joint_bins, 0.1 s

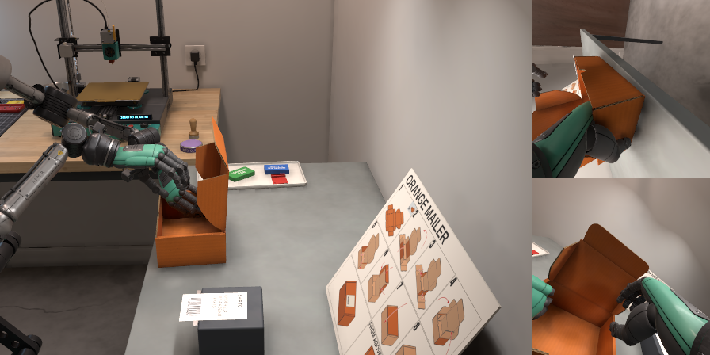R joints 28 20 -42 116 -16 -72 49, 541 -56 1025, 51 0 -86, 86 0 51, 34, tips 15 23 124, 21 73 126, 4 71 125, -13 72 122, -27 74 109. L joints 40 38 -54 91 50 -38 -68, 581 108 882, 73 13 -68, -2 99 16, 3, tips 16 -34 124, 22 -53 125, 4 -51 124, -12 -48 121, -28 -50 109. Torso joints 330. Base. Camera 691 -1222 1571, 4 91 -41, 100 -4 -1

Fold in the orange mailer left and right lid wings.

141 124 130 127 139 119 120 90 128 128 128 128 128 128 128 128 128 128 128 128 128 128 128 128 128 128 128 128 128 128 0 128 128 128 128 128 128 128 128 128 128 128 128 128 128 128 128 128 128 128
